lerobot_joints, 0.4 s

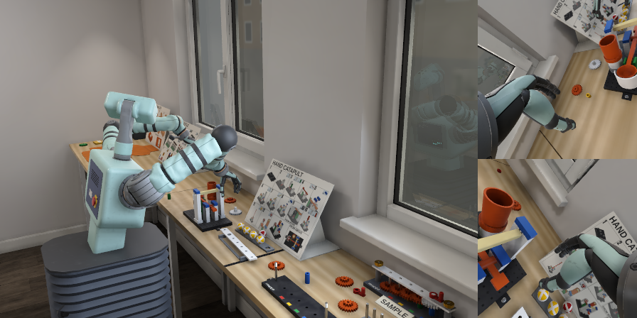R joints 130 44 -108 113 86 -62 110, 510 4 152, -1 1 -100, 97 26 -1, 58, tips 13 4 104, 18 75 106, 3 75 105. L joints 57 103 -34 111 124 -65 17, 501 351 218, 0 0 -100, -87 49 0, 57, tips 12 -5 105, 18 -74 105, 3 -74 105. Torso joints 167. Base. Camera -274 -1656 816, 43 86 -27, 89 -46 -3
{"right_j1.pos": 129.9, "right_j2.pos": 43.6, "right_j3.pos": -108.2, "right_j4.pos": 112.6, "right_j5.pos": 86.0, "right_j6.pos": -61.6, "right_j7.pos": 110.2, "right_grip.pos": 72, "right_thumb_x.pos": 12.9, "right_thumb_y.pos": 4.1, "right_thumb_z.pos": 104.0, "right_index_x.pos": 17.5, "right_index_y.pos": 74.7, "right_index_z.pos": 105.6, "right_middle_x.pos": 3.3, "right_middle_y.pos": 75.0, "right_middle_z.pos": 105.1, "left_j1.pos": 56.7, "left_j2.pos": 103.4, "left_j3.pos": -34.0, "left_j4.pos": 111.2, "left_j5.pos": 123.8, "left_j6.pos": -65.0, "left_j7.pos": 17.2, "left_grip.pos": 70, "left_thumb_x.pos": 12.5, "left_thumb_y.pos": -4.6, "left_thumb_z.pos": 104.6, "left_index_x.pos": 17.9, "left_index_y.pos": -73.9, "left_index_z.pos": 105.3, "left_middle_x.pos": 3.2, "left_middle_y.pos": -73.7, "left_middle_z.pos": 105.5, "t1.pos": 167.5, "forward.pos": 0.0, "left.pos": 0.0, "turn_left.pos": 0.0}

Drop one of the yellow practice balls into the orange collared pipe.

{"right_j1.pos": 123.0, "right_j2.pos": 48.9, "right_j3.pos": -113.3, "right_j4.pos": 117.3, "right_j5.pos": 74.3, "right_j6.pos": -63.7, "right_j7.pos": 120.0, "right_grip.pos": 73, "right_thumb_x.pos": 13.0, "right_thumb_y.pos": 4.0, "right_thumb_z.pos": 104.0, "right_index_x.pos": 18.3, "right_index_y.pos": 74.6, "right_index_z.pos": 105.7, "right_middle_x.pos": 3.1, "right_middle_y.pos": 75.5, "right_middle_z.pos": 105.0, "left_j1.pos": 56.7, "left_j2.pos": 103.4, "left_j3.pos": -34.0, "left_j4.pos": 111.2, "left_j5.pos": 123.9, "left_j6.pos": -65.0, "left_j7.pos": 17.1, "left_grip.pos": 70, "left_thumb_x.pos": 12.5, "left_thumb_y.pos": -4.4, "left_thumb_z.pos": 104.6, "left_index_x.pos": 17.9, "left_index_y.pos": -73.7, "left_index_z.pos": 105.3, "left_middle_x.pos": 3.2, "left_middle_y.pos": -74.1, "left_middle_z.pos": 105.5, "t1.pos": 167.6, "forward.pos": 0.0, "left.pos": -0.1, "turn_left.pos": 0.0}
